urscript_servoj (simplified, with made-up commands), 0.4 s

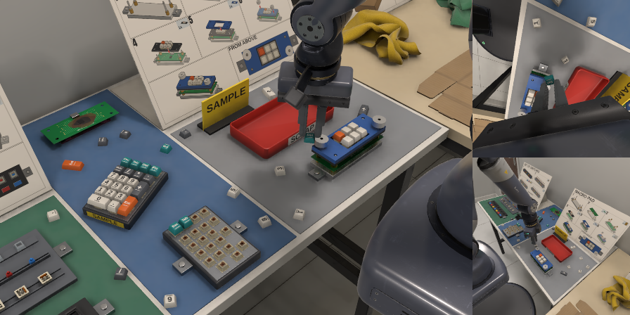R joints 1 29 120 -14 29 70, 373 -29 902, 5 -11 -99, 86 51 -1, 14. Torso joints 539. Base. Camera -10 604 1477, 49 -57 -66, -76 -65 0
servoj([0.0144, 0.5116, 2.0865, -0.2378, 0.4987, 1.2225])
rq_move(222)
set_torso([0.539])
set_base([0.000, 0.000, 0.0000])

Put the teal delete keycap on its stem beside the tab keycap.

servoj([-0.3021, 0.5806, 1.9502, -0.1740, 0.5424, 1.0005])
rq_move(231)
set_base([0.000, 0.000, 0.0001])
